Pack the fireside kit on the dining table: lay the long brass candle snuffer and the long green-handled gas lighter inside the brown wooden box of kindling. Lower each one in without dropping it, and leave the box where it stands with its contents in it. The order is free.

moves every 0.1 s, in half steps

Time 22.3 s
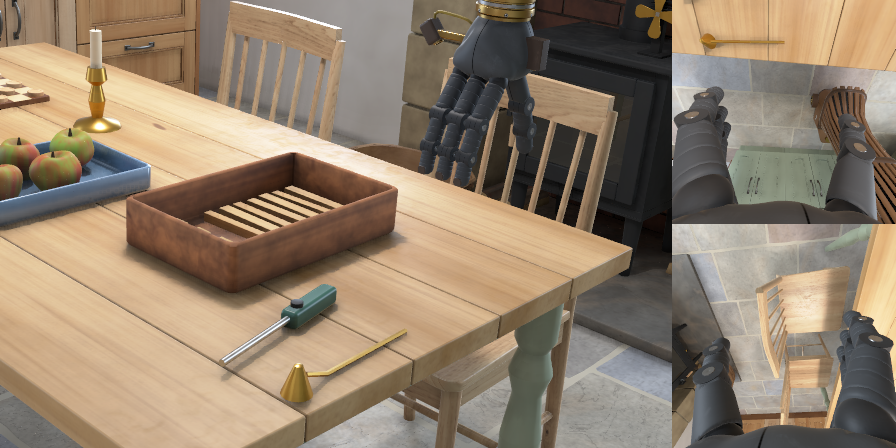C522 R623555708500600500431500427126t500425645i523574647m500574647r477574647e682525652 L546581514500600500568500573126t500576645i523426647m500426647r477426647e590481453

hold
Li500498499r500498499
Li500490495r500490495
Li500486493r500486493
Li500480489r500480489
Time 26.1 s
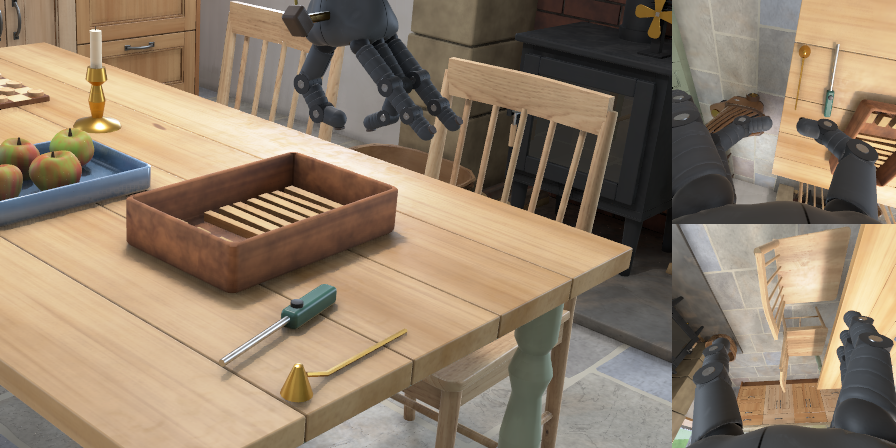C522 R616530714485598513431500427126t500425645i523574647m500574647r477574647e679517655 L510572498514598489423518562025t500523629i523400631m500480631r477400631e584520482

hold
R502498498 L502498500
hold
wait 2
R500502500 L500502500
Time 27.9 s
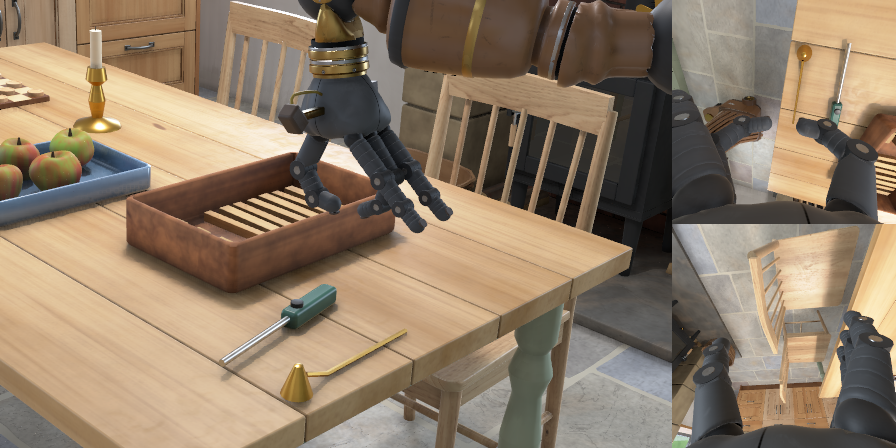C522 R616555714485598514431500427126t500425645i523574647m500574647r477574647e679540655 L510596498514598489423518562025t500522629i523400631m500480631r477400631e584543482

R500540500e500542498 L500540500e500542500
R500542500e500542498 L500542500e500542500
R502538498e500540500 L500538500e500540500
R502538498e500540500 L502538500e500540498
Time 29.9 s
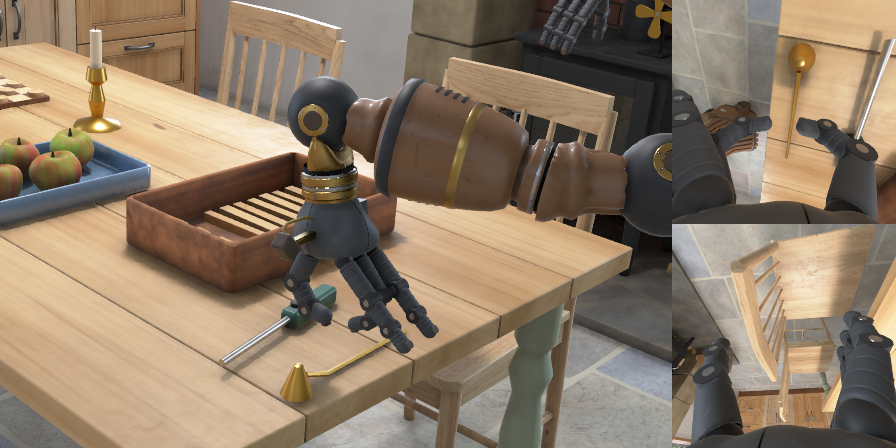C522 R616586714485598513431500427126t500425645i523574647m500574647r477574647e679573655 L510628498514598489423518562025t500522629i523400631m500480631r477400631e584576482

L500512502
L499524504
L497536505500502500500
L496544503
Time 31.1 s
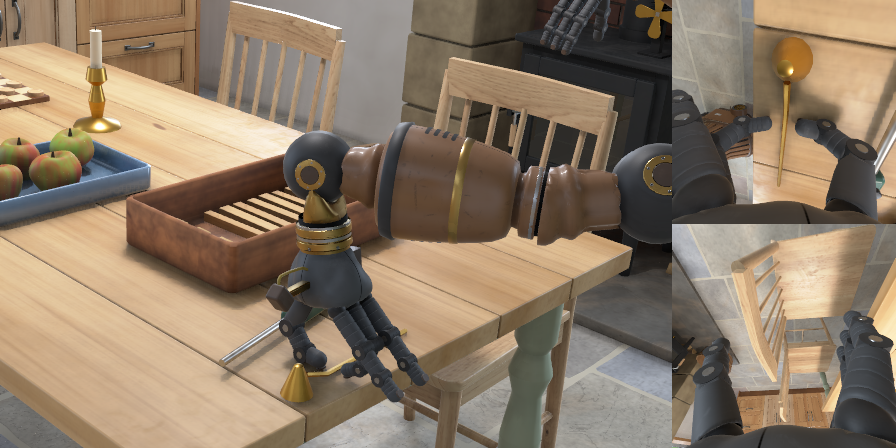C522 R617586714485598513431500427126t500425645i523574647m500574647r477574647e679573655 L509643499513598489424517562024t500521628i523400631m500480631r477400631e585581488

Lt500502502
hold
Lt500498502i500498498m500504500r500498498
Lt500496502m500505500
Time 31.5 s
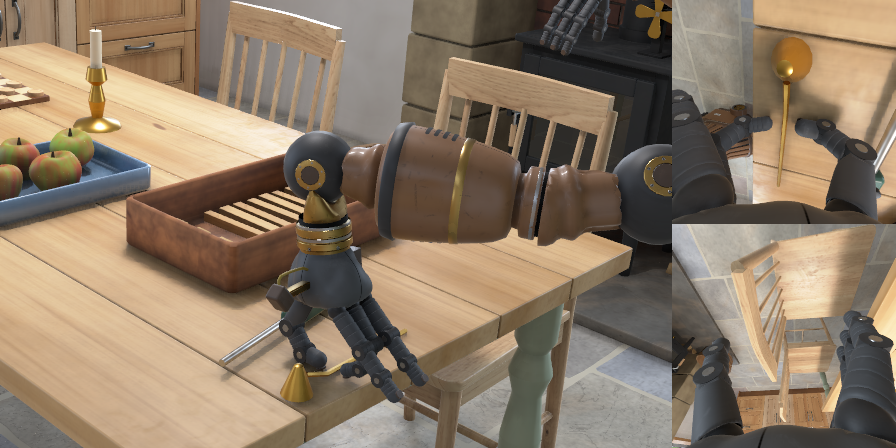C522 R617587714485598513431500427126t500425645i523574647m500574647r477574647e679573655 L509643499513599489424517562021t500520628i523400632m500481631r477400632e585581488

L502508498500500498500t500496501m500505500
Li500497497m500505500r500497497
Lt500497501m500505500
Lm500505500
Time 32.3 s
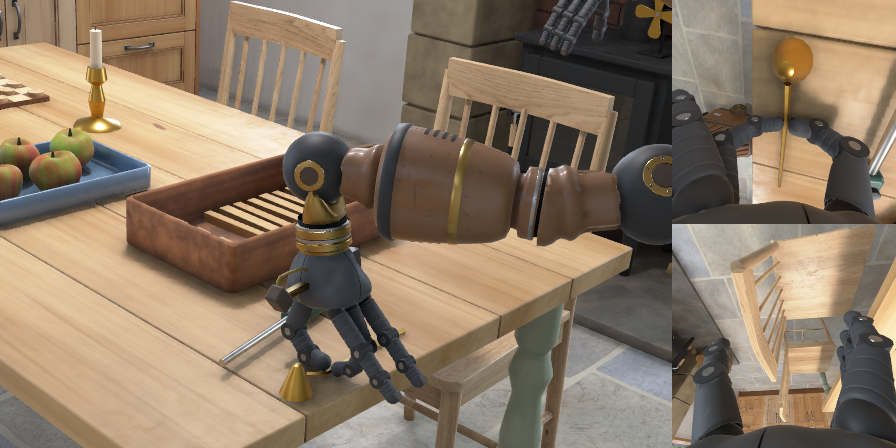C522 R616587714485598513431500427126t500425645i523574647m500574647r477574647e679573655 L509643499513599489424517562003t500513628i523401632m500493631r477401632e585581488

Lt500497501
Lt500501500m500501499
Lt500500499i500498498m500504497r500498498
Lt500499499i500501501m500505496r500501501
Li500504503m500505497r500504503
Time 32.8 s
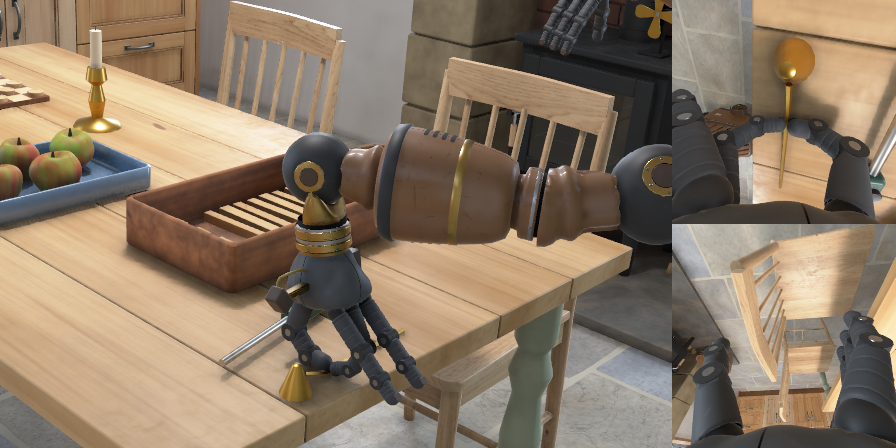C522 R616586714485598513431500427126t500425645i523574647m500574647r477574647e679573655 L509643499513598489424517562001t500513627i523402634m500494630r477402634e585581488

Lt500498500i500505503r500505503
Li500504503r500504503
Li500506504m500504498r500506504
Li500507504r500507504
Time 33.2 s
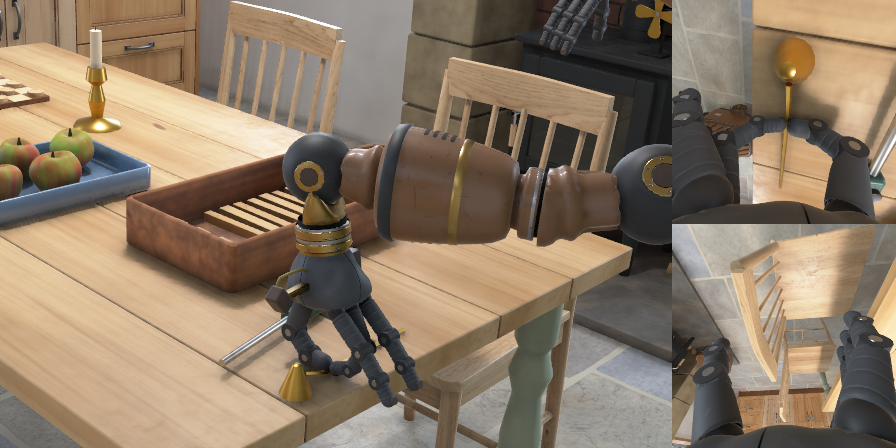C522 R616586714485598513431500427126t500425645i523574647m500574647r477574647e679573655 L509643499513598489424517562000t500513627i523409638m500495630r477409638e585581488

hold
L502496500i500505503r500505503
L502486500i500505503r500505503
L502466498
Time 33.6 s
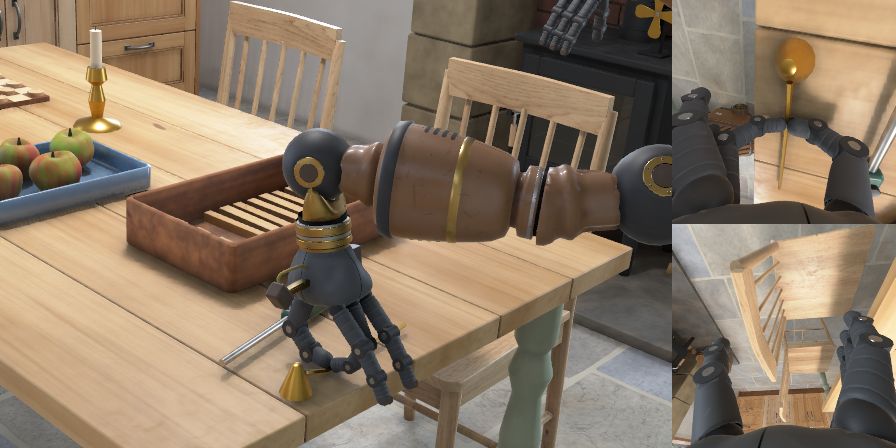C522 R616587714485598513431500427126t500425645i523574647m500574647r477574647e679573655 L509641499514598489424518562000t500513628i523416642m500495630r477416642e585581487

L500446500500502500500
L499426508500508500500
L499414520500518500500
L498420535500532502500
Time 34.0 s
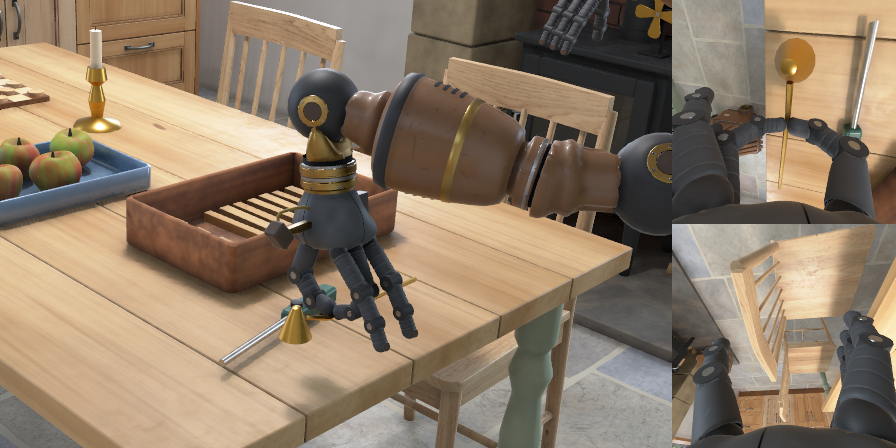C522 R616586714485598514431500427126t500425645i523574647m500574647r477574647e679573655 L509625502512599487431517570000t500513628i523417643m500495630r477417643e584577484

L497434551502546502500
L494452560502554500500
L495468562500554500500
L495480562500554502500t500497499m500504499
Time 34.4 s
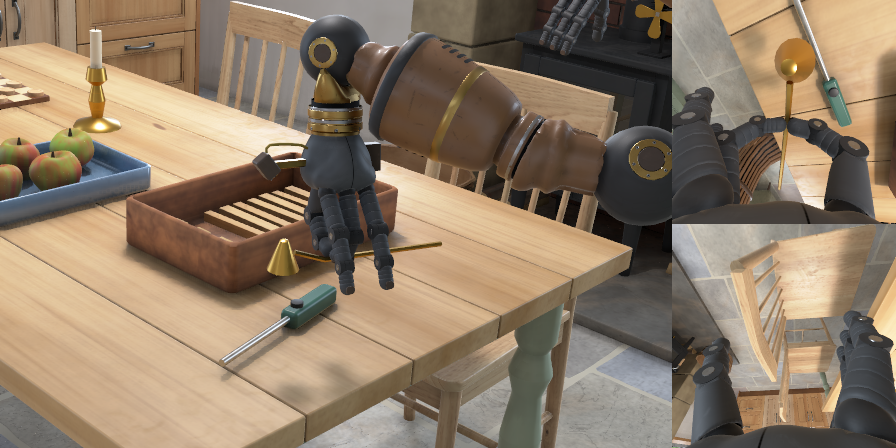C522 R616587714485598513431500427126t500425645i523574647m500574647r477574647e679573655 L507615515505599485464516592000t500513628i523417643m500495630r477417643e581577491

L494488560501554504500
L496492560501554504500
L496496560501556504500
L495498562501556504500t500496498m500505498
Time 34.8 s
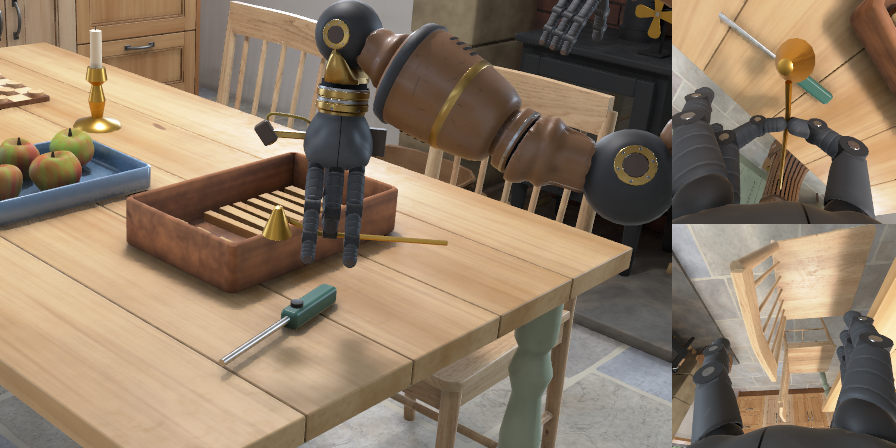C522 R616586714485598513431500427126t500425645i523574647m500574647r477574647e679573655 L505614529496599485506515599000t500512629i523417643m500495631r477417643e581581500

L495498562501554504500
L496498560501554504500
L496498560501554504500
L496498558501554504500
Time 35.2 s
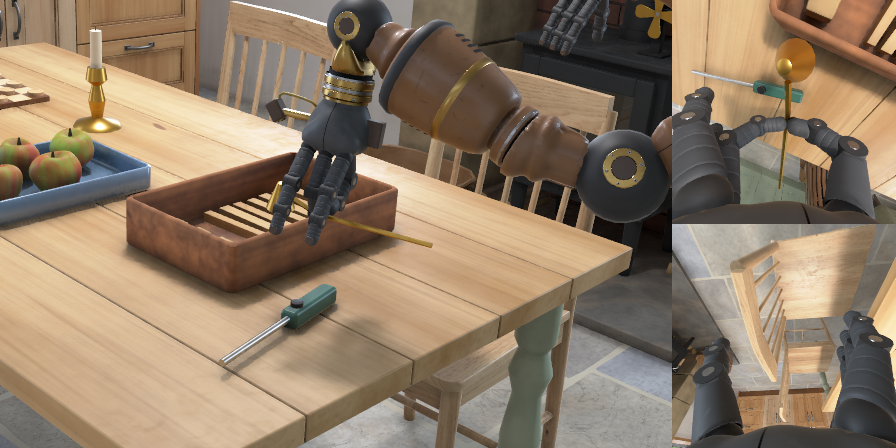C522 R616586714485598513431500427126t500425645i523574647m500574647r477574647e679573655 L504614543487599489545516588000t500512629i523417643m500495631r477417643e582584509

L496500558499556504500
L494500560499556504500
L494498560499554504500
L494498560499554506500
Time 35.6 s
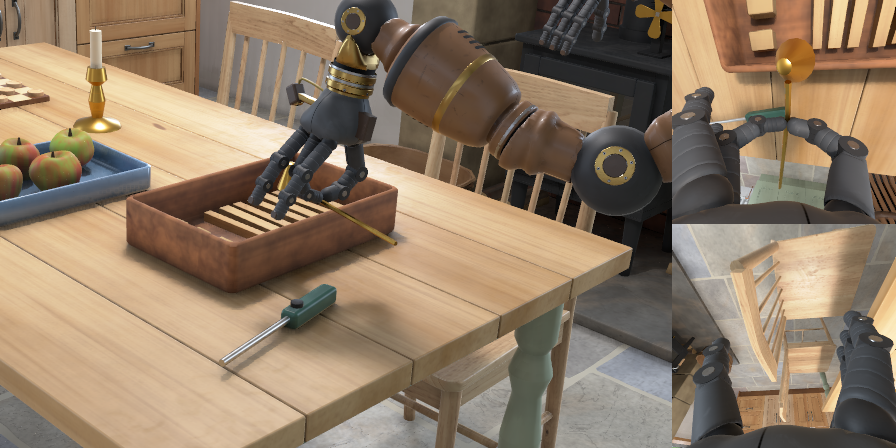C522 R616587714485598513431500427126t500425645i523574647m500574647r477574647e679573655 L502614556481598494577519560000t500512629i523417643m500495631r477417643e583585518

L496498560501554506500
L496498558499554506500
L494498558499554506500
L494498560499554504500
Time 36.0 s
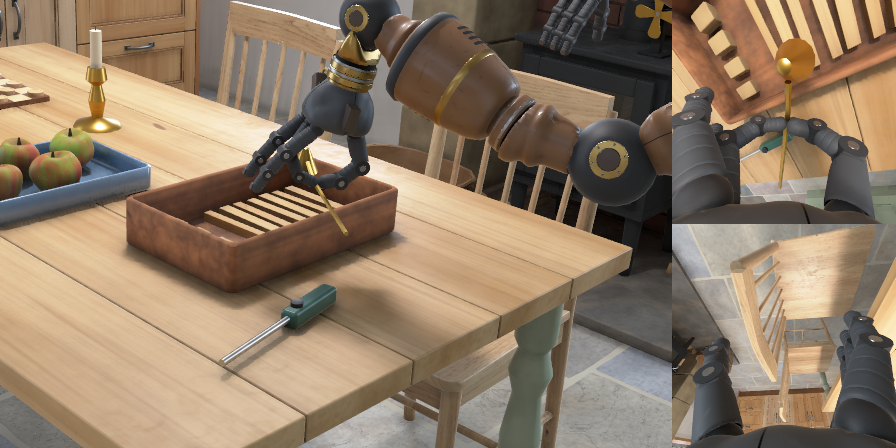C522 R616586714485598513431500427126t500425645i523574647m500574647r477574647e679573655 L500614570476597503595523523000t500512629i523417643m500495631r477417643e584585525

L494498558499554506500
L494498558499554506500
L496498558499554506500
L494498558497554507500
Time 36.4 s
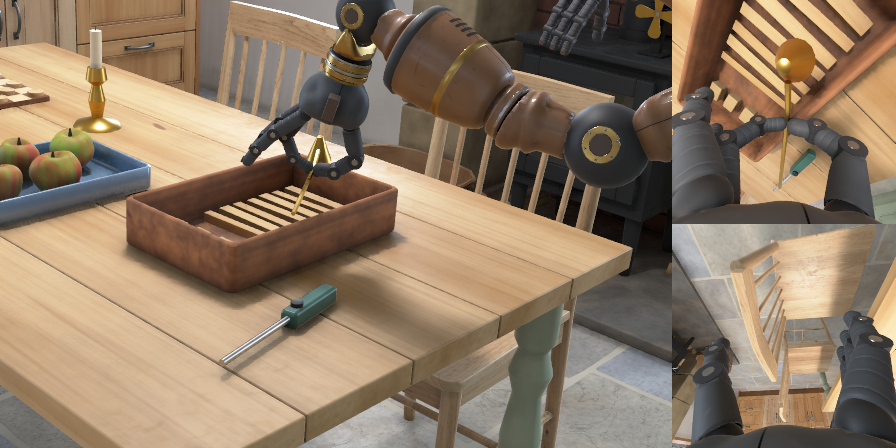C522 R616586714485598513431500427126t500425645i523574647m500574647r477574647e679573655 L499614583475596512595527482000t500512629i523417643m500495631r477417643e584583533

L494498558497554507500
L494498558497554509500
L494502558499552508500
L494508550499546506500
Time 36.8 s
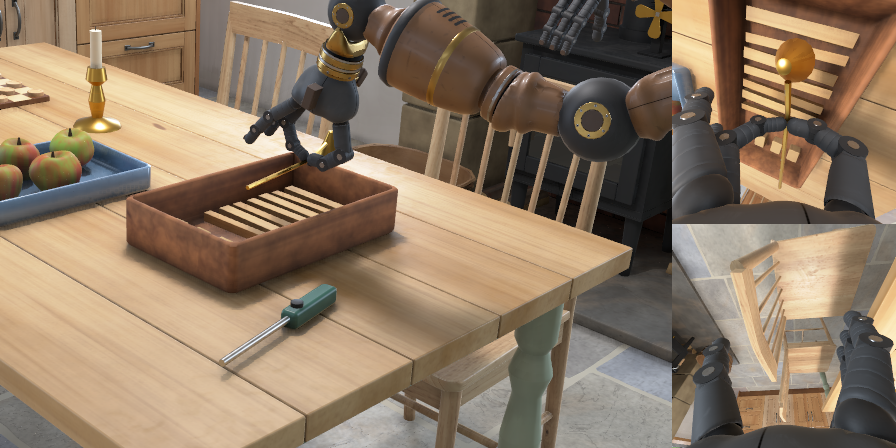C522 R616587714485598513431500427126t500425645i523574647m500574647r477574647e679573655 L497614596477595520578531446000t500512629i523417643m500495631r477417643e583577541

L497510541499538504500
L497514529499528504500
L498518521499518504500
L500516510500510502500
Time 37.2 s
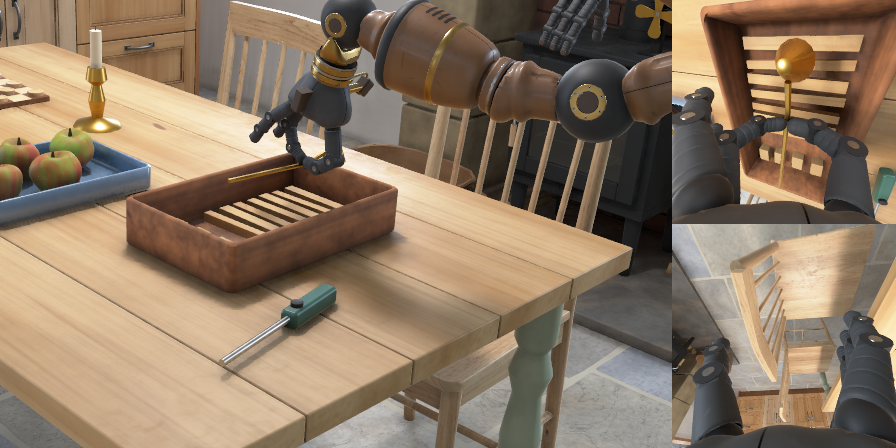C522 R616587714485598513431500427126t500425645i523574647m500574647r477574647e679573655 L496618602478595523565532431000t500512629i523417643m500495631r477417643e583573546

L500510502
hold
hold
hold
L502512498
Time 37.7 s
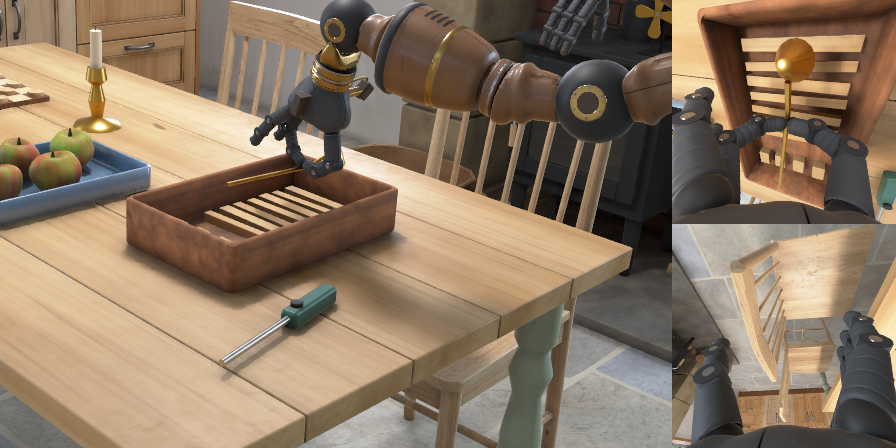C522 R616587714485598513431500427126t500425645i523574647m500574647r477574647e679573655 L496619602478595524565532431000t500512629i523417643m500495631r477417643e583573546

L502526498
L500540498498500500500
L500548498
L500548498
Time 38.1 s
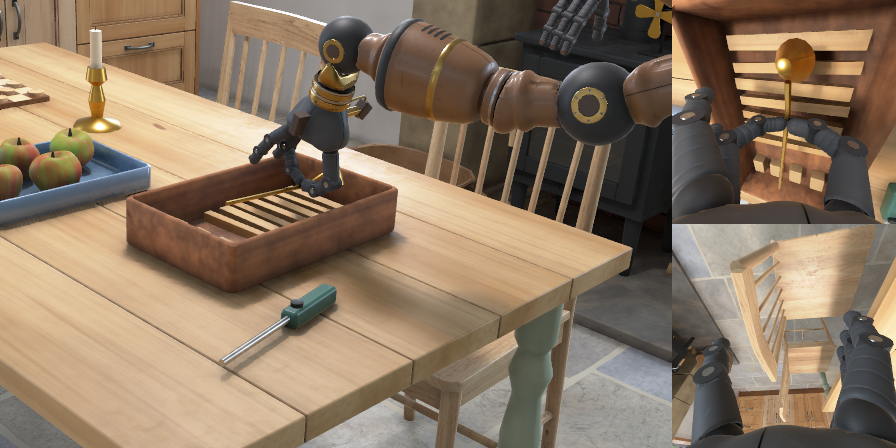C522 R616587714485598513431500427126t500425645i523574647m500574647r477574647e679573655 L496628602478595523565531431000t500512629i523417643m500495631r477417643e583574547

L502542498
L502532500
L500524500
L500514500
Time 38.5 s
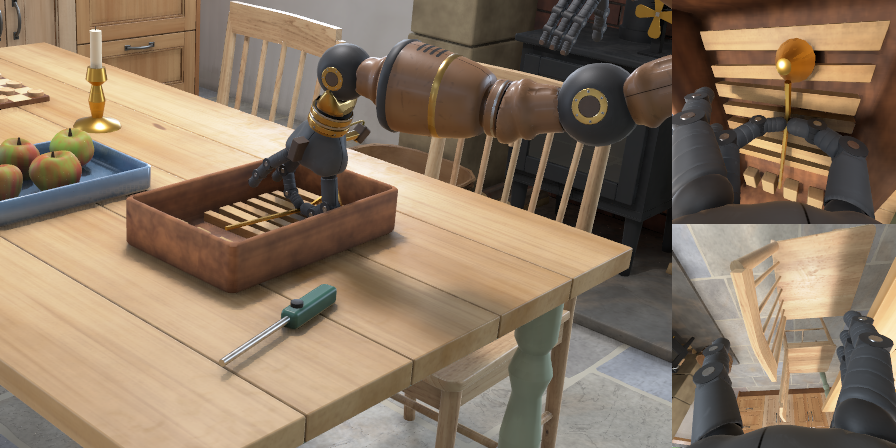C522 R616586714485598513431500427126t500425645i523574647m500574647r477574647e679573655 L496636602478595523565531431000t500512629i523417643m500495631r477417643e584574547

L500508500
L502504500
hold
hold
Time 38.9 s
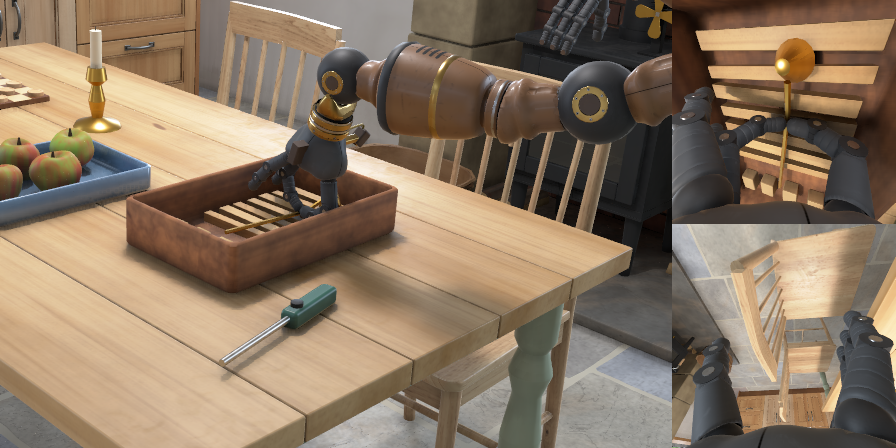C522 R616586714485598513431500427126t500425645i523574647m500574647r477574647e679573655 L496636602478595523565531431000t500512629i523417643m500495631r477417643e584574547

Lt500497498m500503499
Lt500499499m500501499
Lt500501500m500499500
Lt500503500m500498500
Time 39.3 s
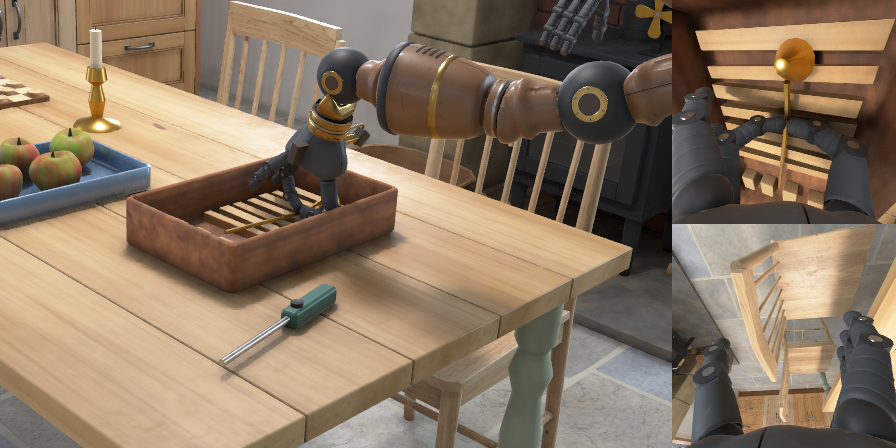C522 R616587714485598513431500427126t500425645i523574647m500574647r477574647e679573655 L496636602478595523565531431000t500512629i523417643m500494632r477417643e584574547

Lt500504500m500497500
Lt500506501m500495500
Lt500511501i500490494m500489499r500490494
Lt500511501i500487491m500491499r500487492
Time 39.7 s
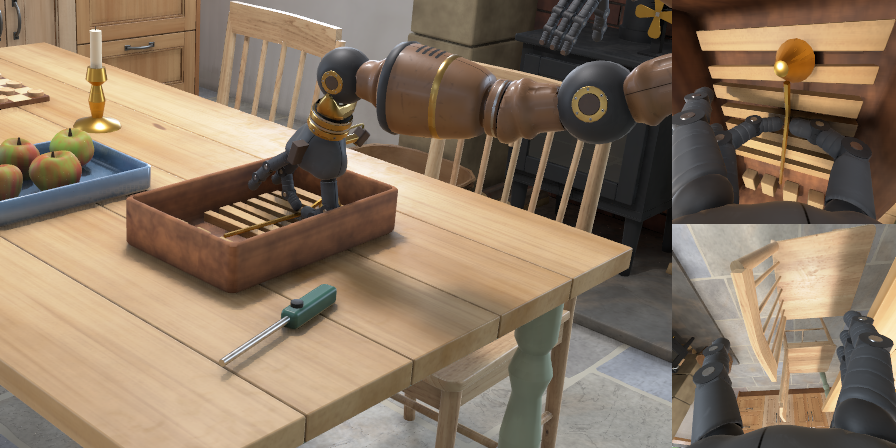C522 R616587714485598513431500427126t500425645i523574647m500574647r477574647e679573655 L496636602478595523565531431009t500516628i523416642m500489631r477416642e584574547

Lt500511501i500487491r500487491
Lt500509501i500489492r500489491
Lt500507502i500492494r500492494
L502496498t500505502r500494495
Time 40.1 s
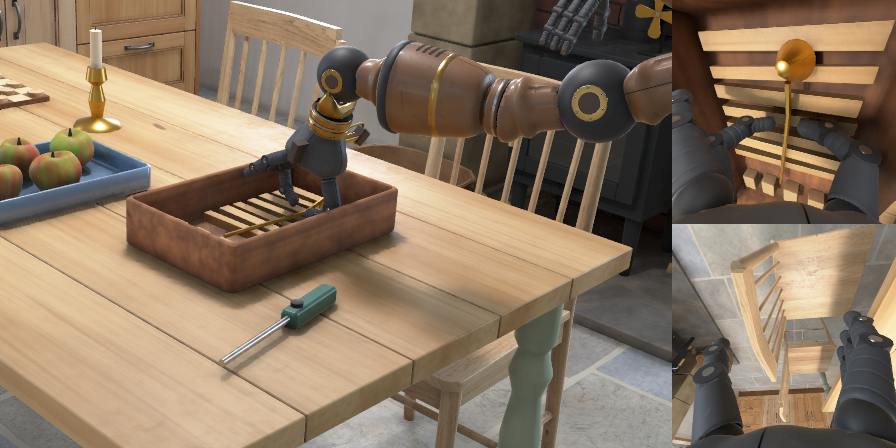C522 R616586714485598513431500427126t500425645i523574647m500574647r477574647e679573655 L496636602478595523565531431023t500524628i523401632m500483631r477401632e583574548

L502482498i500497497
L500456500t500500501
L500434500t500494500r500496497
L500414500t500492499r500496496
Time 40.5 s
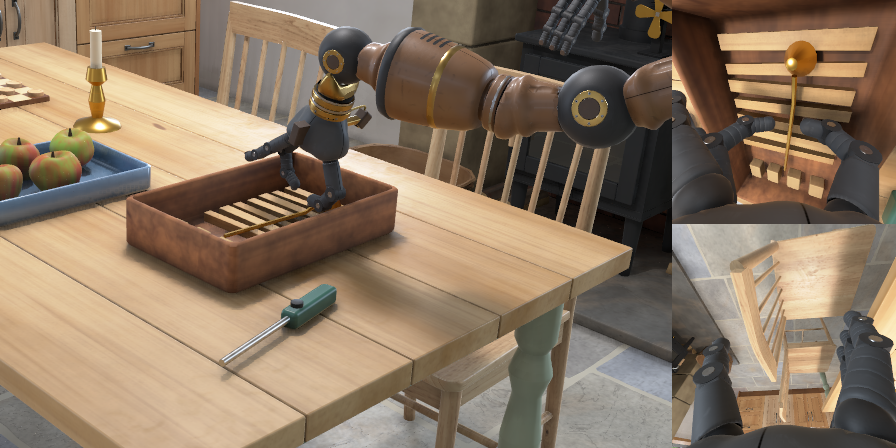C522 R616587714485598513431500427126t500425645i523574647m500574647r477574647e679573655 L496627602478595523565531431025t500526630i523398629m500483631r477401633e584575546

L500402500
L500416500r500496497
L500442498
L500468498
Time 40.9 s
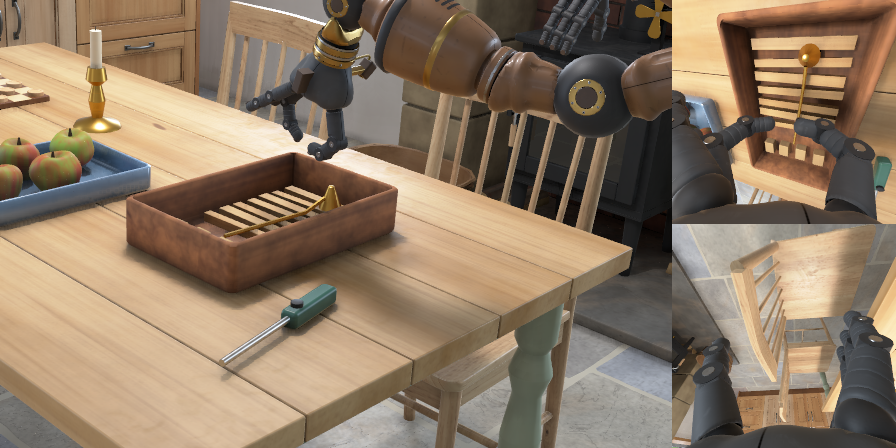C522 R616586714485598513431500427126t500425645i523574647m500574647r477574647e679573655 L496610602478595523565532431019t500520629i523398629m500483631r477398630e582571546

L500490500t500499500r500499499
hold
hold
hold
Lt500506507i500504504m500494507r500504504
